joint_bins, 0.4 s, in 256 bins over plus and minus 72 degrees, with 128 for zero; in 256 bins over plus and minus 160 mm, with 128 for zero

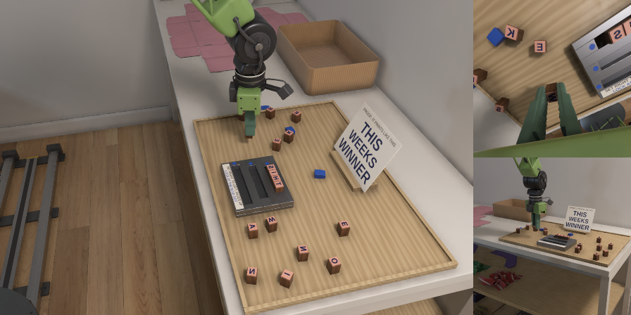R joints -8 44 98 0 37 23, 890 112 58, 3 0 -100, -27 -96 -1, 17. Torso joints 607. Camera 725 -653 651, 13 75 -65, 98 -17 -1

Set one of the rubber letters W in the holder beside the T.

134 127 132 128 123 67 27 128
